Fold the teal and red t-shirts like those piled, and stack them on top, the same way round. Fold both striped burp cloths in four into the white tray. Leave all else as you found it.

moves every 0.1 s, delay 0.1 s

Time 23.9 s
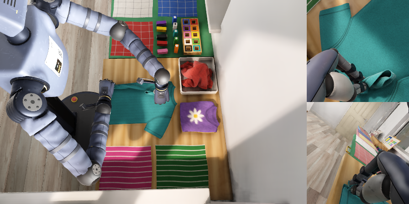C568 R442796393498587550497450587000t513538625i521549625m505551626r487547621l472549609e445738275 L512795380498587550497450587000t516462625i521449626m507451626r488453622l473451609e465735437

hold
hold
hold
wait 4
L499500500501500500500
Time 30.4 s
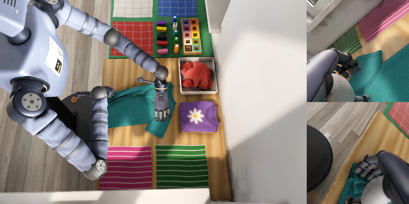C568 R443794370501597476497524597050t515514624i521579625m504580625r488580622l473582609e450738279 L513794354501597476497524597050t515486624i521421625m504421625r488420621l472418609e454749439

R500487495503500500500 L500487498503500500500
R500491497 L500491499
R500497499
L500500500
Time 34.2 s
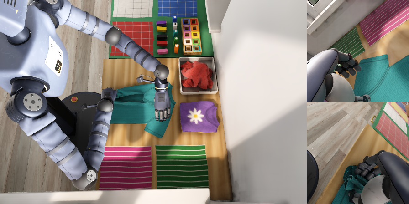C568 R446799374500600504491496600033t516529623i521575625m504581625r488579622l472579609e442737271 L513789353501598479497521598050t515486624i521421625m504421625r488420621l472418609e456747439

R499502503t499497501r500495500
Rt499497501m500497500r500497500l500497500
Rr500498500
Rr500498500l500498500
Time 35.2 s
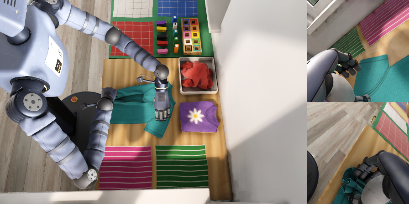C568 R446799375500600504491496600034t515524624i521571625m504575625r488568622l472569609e442738272 L513789353501598479497521598050t515486624i521421625m504421625r488420621l472418609e456747439

hold
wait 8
Rt500497501i500503501m500502501r500503500l500503500
Rt500488502i500512502m500510501r499513501l500510500
Rt500478501i500522501m500518501r500521501l498524498
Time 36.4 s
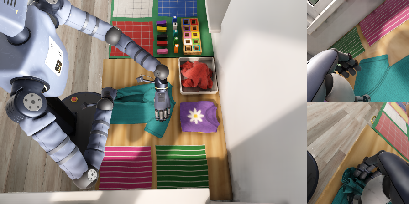C568 R446799375500600504491496600036t515522624i521572625m504575625r488568622l472570609e442737272 L513789353501598479497521598050t515486624i521421625m504421625r488420621l472418609e456747439

Rt500478499i500522499m500518499r500524500l499524496
Rm500513499r500518499l501516496
Rt500493499
Rr500503499
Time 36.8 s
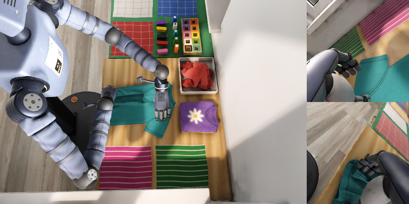C568 R446799375500600504491496600081t515499625i521596626m504595626r487595623l471596606e442737272 L513789353501598479497521598050t515486624i521421625m504421625r488420621l472418609e456747439

hold
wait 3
R499499500
hold
R500500500
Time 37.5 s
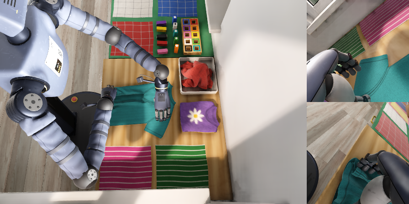C568 R446799375500600504491496600086t515496624i521597625m504597625r487598622l472598606e442737271 L513789353501598479497521598050t515486624i521421625m504421625r488420621l472418609e456747439

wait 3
R500497500e502495500 L500498500e502495502
R500491500e502489500 L500491500e502489502
R500483500e501482500 L500483501e501482501
R500477500e500478500 L499476500e501478500
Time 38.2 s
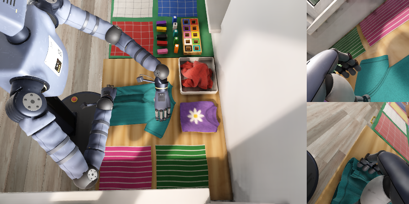C568 R446797375500600504491496600086t515496624i521598625m504597625r487598622l472598606e443735271 L513788353501598479497521598050t515486624i521421625m504421625r488420621l472418609e457745440

R500473500e500476499 L499473500e501476500
R500474500e500477499 L500474500e501477500
R500477500e500478500 L501477500e501478500
R500482500e500480500 L500482500e500479499
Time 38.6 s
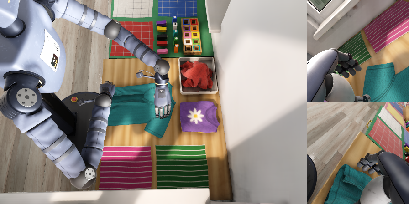C568 R446786375500600504491496600086t515496624i521598625m504597625r487598622l472598606e443725271 L513777353501598479497521598050t515486624i521421625m504421625r488420621l472418609e457735440

R500490500e499485501 L500489500e499485498
hold
hold
hold
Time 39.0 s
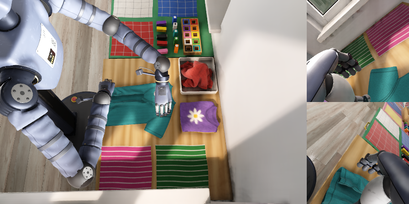C568 R446781375500600504491496600086t515496624i521598625m504597625r487598622l472598606e443719272 L513771353501598479497521598050t515486624i521421625m504421625r488420621l472418609e457728440

hold
R500499499i500498500m500499500r500499500l500499500 L499500502501500500500t500498500i500501500m500501500
R500497494500502500500t500509500i500490500m500491500r500491500l500492503 L496500509502499500500t500493500i500505500m500505500r500505500l500504500
R502495487499504500500t500512500i500487500m500488500r500488500l500492503 L494500516504498500500t500494500
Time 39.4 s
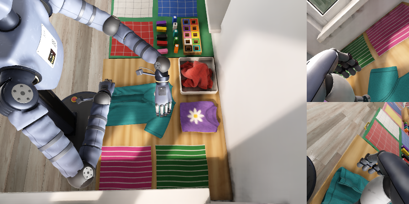C568 R446781375500600504491496600086t515496624i521597625m504597625r487597622l472597606e443719271 L513772353501598479497521598050t515485624i521421625m504421625r488420621l472418609e457729440

R504495483498505500500t500511500i500488500m500488500r500488500l500490502 L491501519505497500500t500495500i500505500m500505500r500505500l500504500
R506496481498505500500t500510500i500488500m500488500r500488500l500485501 L488501519504497501500t500497500i500504500m500504500r500504500l500504500
R508496479498505500500t500510500i500488500m500488500r500488500l500487500 L486502518504497501500t500494499m500502499l500504500
R509496478498505500500t500510500i500495500m500495500r500495500l500495500 L485502516504497500500t500499500i500502500m500501500
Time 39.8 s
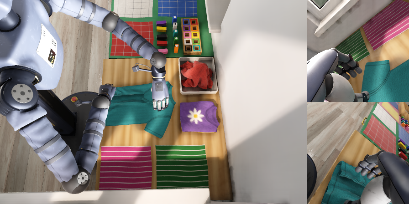C568 R448779368500600502498498600057t515510625i521581625m504582626r487582622l472583609e439716266 L509772361501599485493515599037t515479624i521427625m504427625r488426621l472424609e455730448

R510497478499504500500t500508500i500496500m500494500r500495500l500497500 L483502514504497500500t500495499i500502500m500502500
R511497476500504501500t500505499i500495499m500497499 L481501513504497501500t500502500i500499500m500499500
R514498472500504500500t500501500i500498500m500497500 L479501512504497501500i500500501m499500500
R518498468499504500500t500506499i500497500m500498500 L476502511504497501500
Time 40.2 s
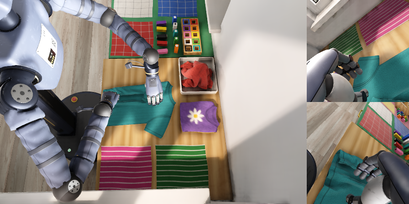C568 R452778358500600501505499600037t515520624i521573625m504573625r487574622l472575609e435709259 L502773367501600491488509599031t515475624i521429625m504429625r488428621l472426609e451732456

R523498465500504500500t501515497i500494499m500496499 L472502510504497501500i500501500
R527498462500504500500t499500500i500501500m500500499 L468503510503497501500
R530499463500503500500t500495501m500501500 L465503509503497501500m501500500
R532499466500503500500 L464503507503497501500
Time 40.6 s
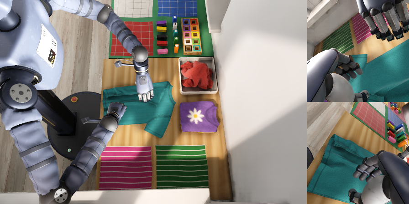C568 R462777343500600501511499599024t516529623i521568624m504570624r487573622l472575609e429700253 L490774372501600497483504599034t515478624i521429626m503429625r488428621l472426609e445735463

R533499473 L465503505503498500500
R533500480 L467504502502499500500
R533501488t500499500 L468505497
R535503493500498500500 L468507492500502501500
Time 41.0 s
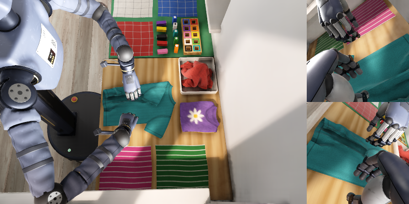C568 R476777331500600501513499599035t515522624i521572625m504572625r487573622l472575609e429697252 L475775374501600500480500598034t515478624i521429625m504429625r488428621l472426609e438738468

R537506497500496500500e523508514 L468509486499504501500
R538508498500495500500 L469510481499506500500
R538510498500494500500 L470511477499506500500
R535511498501494500500 L472511476499506500500
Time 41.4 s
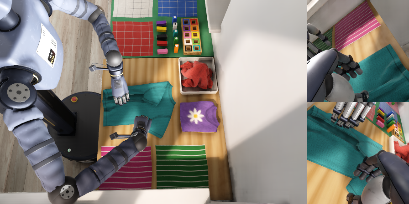C568 R492779329500600501508499600035t515521624i521572625m504572625r487573622l472575609e438701257 L461779368500600500485501599034t515478624i521429625m504429625r488428621l472426609e433742466

R530511499501495499500 L477511477500505500500
R524510500500496499500 L482511479500504500500
R519510500500497500500 L485511481499503500500
R516510501500498500500 L488511484499503500500
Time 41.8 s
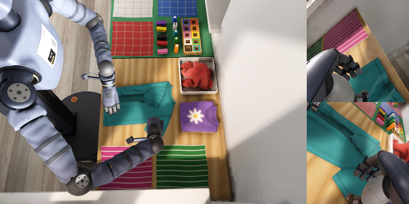C568 R505784329499600502501498600035t515521624i521572625m504572625r487573622l472575609e446707266 L451784358500600499492501600034t515478624i521429625m504429625r488428621l472426609e430746459

R513511502 L491510485
R511511502500499499500 L492510486500501500500
R510511502500498499500 L492511486499501500500
R508511504 L494511487499501500500
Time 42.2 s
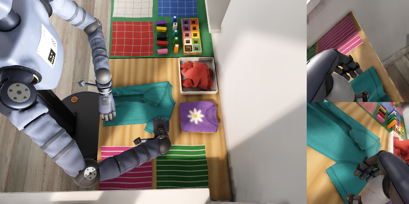C568 R511788330500600503498497600035t515521624i521572625m504572625r487573622l472575609e451711272 L447788351500600499495501600034t515478624i521429625m504429625r488428621l472426609e429748453

R506511505 L496511488
R504510505500500500500 L498510489
R501506503 L498506493
R500502501 L499502498
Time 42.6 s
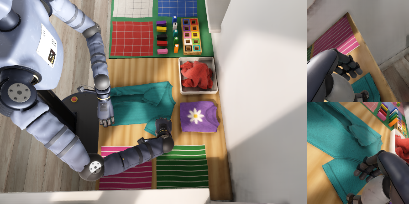C568 R514793332499600503497497600035t515521624i521572625m504572625r487573622l472575609e453714277 L445793346500600498496502600034t515478624i521429625m504429625r488428621l472426609e428750448

R500500500
hold
R500501500 L501501500
R501505499500498500500e504499504 L501505501500499500500
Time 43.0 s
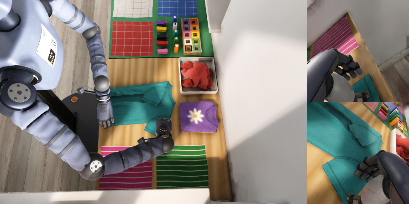C568 R514794332500600503497497600035t515521624i521572625m504572625r487573622l472575609e453714278 L445794345500600498496502600034t515478624i521429625m504429625r488428621l472426609e427750448

R503509499500497500500 L501508502500498500500
R503509499 L501510503500498500500
R501509500500499500500 L501509502500498500500
R500507500500499500500 L500507501
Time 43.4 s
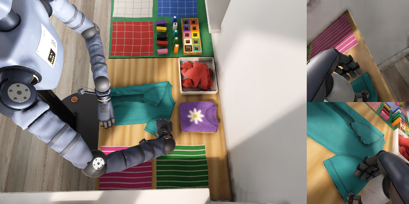C568 R515797331500600503494497600035t515521624i521572625m504572625r487573622l472575609e455715280 L445797346500600498494502600034t515478624i521429625m504429625r488428621l472426609e426750448

R500506500 L500506500
R500505500 L500505500
R500504500 L500504500
hold
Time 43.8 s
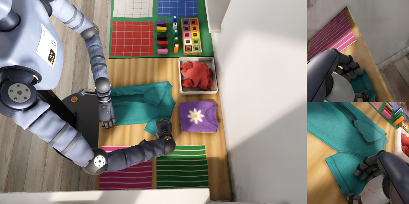C568 R515800331499600503493497600035t515521624i521572625m504572625r487573622l472575609e455716282 L446800346500600498493502600034t515478624i521429625m504429625r488428621l472426609e425751448

hold
Rt499500500 Lt500500501
hold
Rt499504500i500497500m500496500r500496500l500495500 Lt500497500i500504500m500504500r500503500l500504500
R500502502i500496500r500495500 L500502501t500495500i500505500m500505500r500504500l500505500
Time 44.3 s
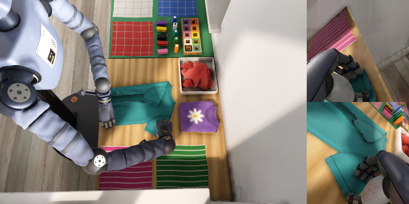C568 R515800331500600503493497600035t515522624i521572625m504572625r487573622l472575609e455716282 L445800346500600498493502600034t515478625i521429625m504429625r488428621l472426609e425751448

R500502504t500504500i500496500m500496500r500495500l501495500 L500502502t500495500i500505500m500505500r500504500l500505500
R499502506t500504500i500496500m500496500r500495500l501495500 L500501503t500495500i500505500m500505500r500504500l500505500
R499502506t500504500i500496500m500496500r500495500l500495500 L500502504t500495500i500505500m500505500r500504500l500506500
R499502506t500504500i500496500m500496500r500495500l500495500 L500502504t500495500i500505500m500505500r500504500l501506500
